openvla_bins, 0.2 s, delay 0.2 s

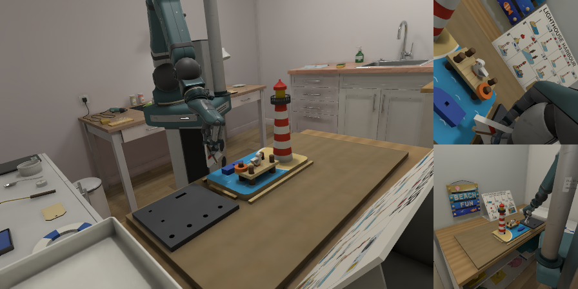R -17 16 720, -7 98 20, 62 20 -76, 0, tips 15 36 124, 16 56 125, 7 44 67. Base. Camera 1239, -12 -93 -34

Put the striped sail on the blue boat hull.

133 128 133 130 131 126 0 128 128 128 128 128 128 128 128 128 128 128 128
